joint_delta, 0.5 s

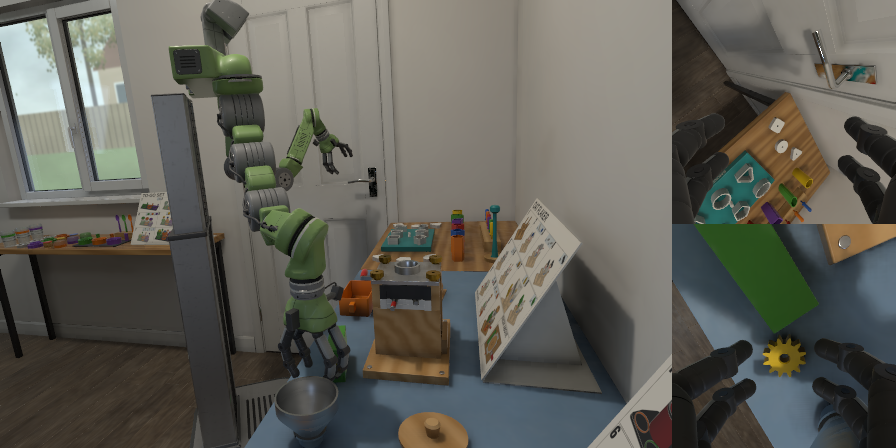R joints 84 42 -2 57 140 119 106, 142 -748 49, 0 1 -100, 64 -77 0, 50, tips 19 -33 146, 18 33 146, -18 33 146, -18 -33 147. L joints 29 -5 60 91 125 142 -56, 512 429 328, 52 27 -81, 71 38 59, 98, tips 19 57 147, 18 -57 147, -18 -57 147, -18 57 147. Torso joints 748. Base. Camera 49 -1425 466, 21 95 -21, 97 -24 -8

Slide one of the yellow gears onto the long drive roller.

R499515470456546408550473t500515500i500486500m500486500r500515500 L500500500500500500500501t500500500i500500500m500500500r500500500 B500500500
